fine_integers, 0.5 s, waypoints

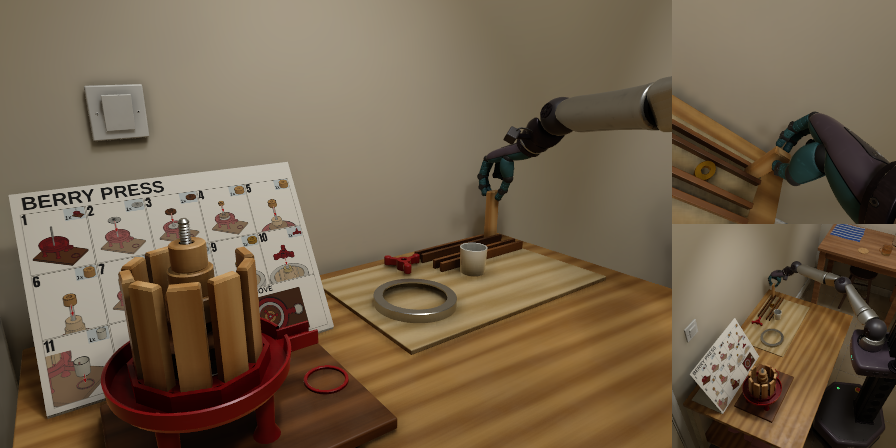R 647 -547 135, 17 -5 -98, 93 -31 17, 19, tips 15 30 125, 23 65 125, 6 64 125, -10 40 66, -21 39 60. Base. Camera 187 526 402, 64 -71 -29, -75 -66 -3
64713,-54718,13451,24290,17547,1557,1922,1510,2997,12461,2335,6453,12525,626,6386,12531,-1026,3988,6604,-2112,3899,5954,0,0,0

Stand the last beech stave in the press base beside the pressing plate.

64725,-54723,13474,24290,17545,1559,0,1514,3641,12457,2337,5620,12530,627,5787,12546,-1034,3978,6605,-2072,3905,5958,-12,-14,0
